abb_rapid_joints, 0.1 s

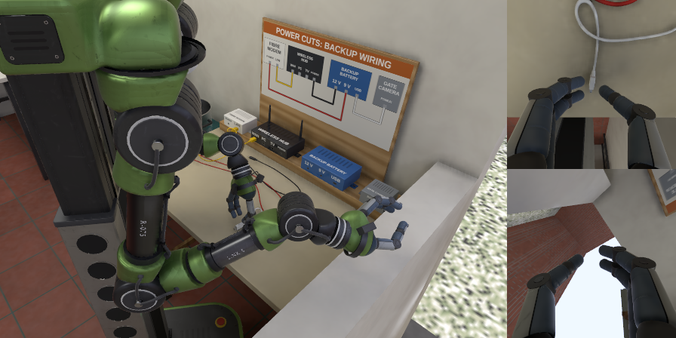R joints 1 -19 141 -16 -57 -52, 531 -202 324, 93 35 -8, -26 81 53, 22, tips 0 -20 146, 12 19 147, -12 19 147. L joints -9 -38 133 36 -72 129, 236 121 49, -9 -8 -99, 53 -85 2, 20, tips 0 20 145, 12 -18 147, -12 -18 147. Torso joints 695. Base. Camera 141 -699 865, 13 79 -61, 99 -15 2
T_ROB_R: MoveAbsJ [0.8,-19.2,140.9,-16.3,-56.8,-52.2], vmax, fine, tool0;
T_ROB_R: g_MoveTo 22.2;
T_ROB_R: Set_thumb [0.0,-20.4,145.7];
T_ROB_R: Set_index [11.5,19.0,146.7];
T_ROB_R: Set_middle [-11.5,18.7,146.9];
T_ROB_L: MoveAbsJ [-9.2,-38.5,133.0,35.7,-72.3,128.9], vmax, fine, tool0;
T_ROB_L: g_MoveTo 20.3;
T_ROB_L: Set_thumb [0.0,19.5,145.3];
T_ROB_L: Set_index [11.5,-18.1,146.7];
T_ROB_L: Set_middle [-11.5,-17.6,146.8];
Set_torso [694.9];
Set_base [0.0,0.0,0.0];

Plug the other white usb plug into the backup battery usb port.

T_ROB_R: Set_thumb [0.0,-20.5,145.6];
T_ROB_R: Set_index [11.5,18.3,146.5];
T_ROB_R: Set_middle [-11.5,18.2,147.0];
T_ROB_L: MoveAbsJ [-9.6,-37.8,129.9,36.4,-71.1,126.1], vmax, fine, tool0;
T_ROB_L: g_MoveTo 20.2;
T_ROB_L: Set_thumb [0.0,19.6,145.3];
T_ROB_L: Set_index [11.5,-17.7,146.7];
T_ROB_L: Set_middle [-11.5,-17.8,146.7];
Set_base [0.1,0.0,0.0];
